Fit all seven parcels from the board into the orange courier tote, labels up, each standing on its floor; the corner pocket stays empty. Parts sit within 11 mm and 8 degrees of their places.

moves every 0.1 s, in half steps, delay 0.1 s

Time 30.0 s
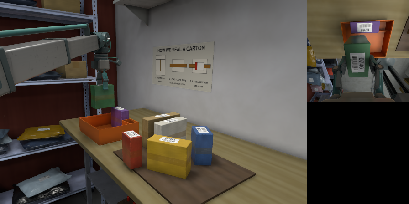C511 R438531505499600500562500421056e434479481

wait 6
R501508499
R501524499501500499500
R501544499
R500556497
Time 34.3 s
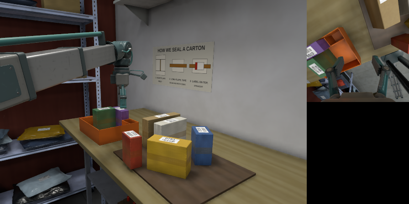C511 R470545462500600501520501402076e460492441

R585500389500536500500
R584500388500536500500
R584500388499536499500
R584500388499534499500
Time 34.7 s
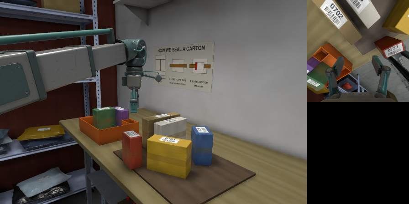C511 R485545443500600501499501400076e472492423

R584500388499534499500
R584500388499534501500
R584500388499536501500
R584502388499536499500
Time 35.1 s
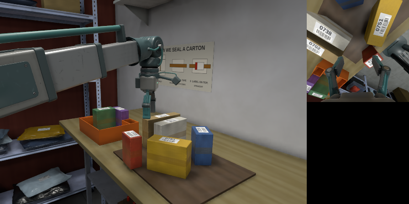C511 R500545423499600501478501402076e484492405

R583502392499534499500
R569512407499528499500
R549528435499520499500
R528542463499512499500
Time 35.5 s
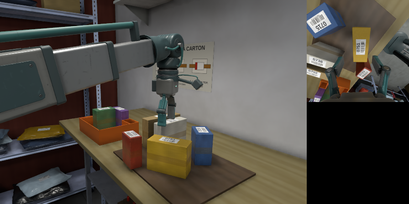C511 R513546405500600501460500409076e496493388

R513548485
R504538496
R500522500
hold
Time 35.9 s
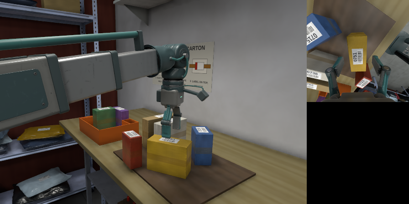C511 R516553402500600500456500410076e499499384

hold
R500500500
hold
hold
hold
R500502500
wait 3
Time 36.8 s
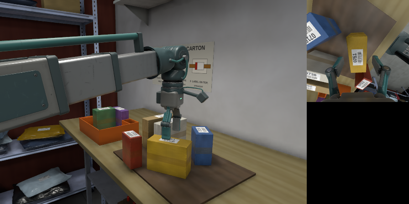C511 R516554402500600500456500410076e498500384

R500510503
R500522503
R501536501
R500544500
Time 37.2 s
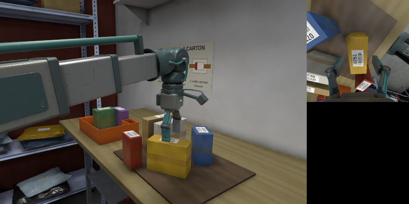C511 R516556403500600500456500410076e498502385

R500540500
R500530500
R500516500
hold
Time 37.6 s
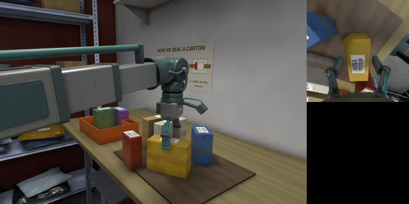C511 R516562403500600500456500410076e498507385

hold
R500500500500500500476
hold
hold
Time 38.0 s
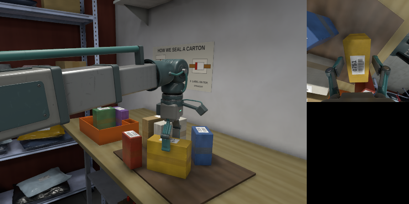C511 R516563402500600500456500410073e498508385

hold
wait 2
R500498500
R500482500
R500460500
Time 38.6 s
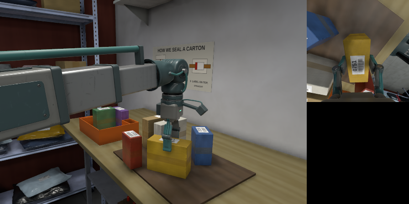C511 R516563402500600500456500410056e498508385

R500420500
R500384500
R500364500
R499360501
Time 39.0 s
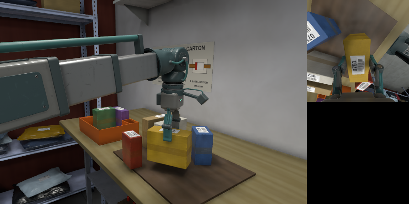C511 R516552403500600500456500410056e498499385

R490368512500502500500
R476380530500506500500
R457414562500510500500
R439450587501514501500
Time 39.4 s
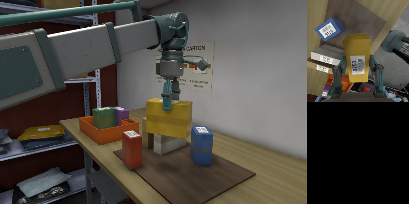C511 R514529405501600500455500411056e498479387

R429478605501516501500
R424492612501516501500
R423496614500516500500
R423498614500518500500
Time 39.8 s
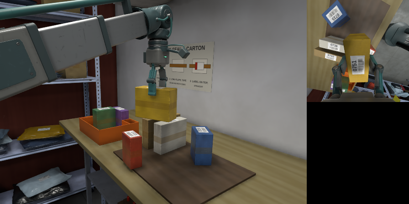C511 R503523421500600500447500415056e489474402

R423496611500518500500
R423496611501518501500
R423494611501516501500
R423496614501516501500
